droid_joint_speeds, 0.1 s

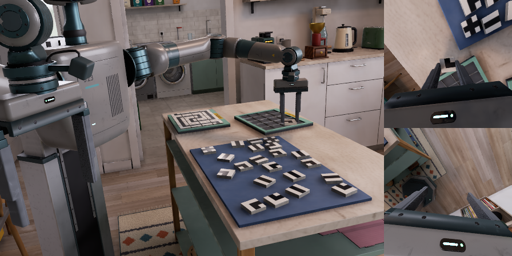R joints -7 114 17 123 -65 85 -143, 397 -450 259, 0 0 -100, 0 -100 0, 128. L joints 100 75 -109 86 -86 82 -59, 530 621 69, 0 0 -100, -93 -37 0, 47. Torso joints 657. Base. Camera 817 -776 509, -45 84 -31, 89 45 -7

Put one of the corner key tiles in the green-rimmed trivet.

[-0.01, -0.01, -0.01, 0.01, -0.01, -0.01, 0.00, 0.00, -0.05, -0.10, -0.09, -0.76, 0.15, -0.08, 0.01, 0.71, 0.006, 0.000, 0.000, 0.00]
